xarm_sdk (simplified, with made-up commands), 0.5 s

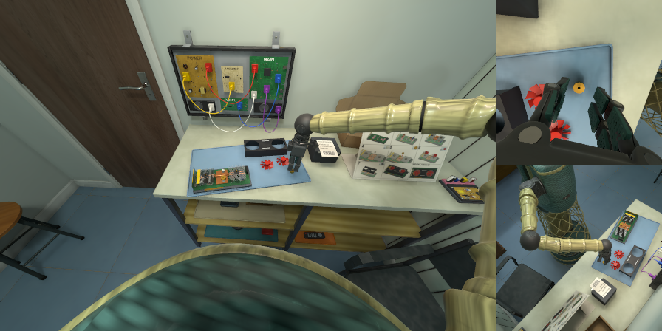R 735 -45 70, -1 0 -100, -100 -2 1, 46. Camera 126 21 681, 65 18 -74, 27 -96 0
arm.set_servo_cartesian([734.5, -45.4, 70.5, 179.3, 0.1, -88.7])
arm.set_gripper_position(350)

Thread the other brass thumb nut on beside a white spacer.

arm.set_servo_cartesian([734.5, -44.9, 70.6, 179.4, 0.1, -88.8])
